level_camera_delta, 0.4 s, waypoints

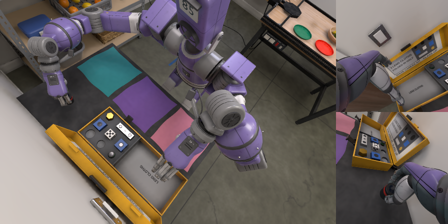R -292 753 376, 0 100 1, 28 1 -96, 31, tips 15 20 124, 24 66 125, 6 66 125, -10 44 55. L 116 511 96, 0 100 0, 66 0 75, 96, tips 15 12 123, 21 -106 124, 4 -106 125, -13 -107 122. Base. Camera 1663, 19 89 41, 98 -21 0

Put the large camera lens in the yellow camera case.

R591484390500482500485t502519496i499491497m500493497r500499500 L500500500
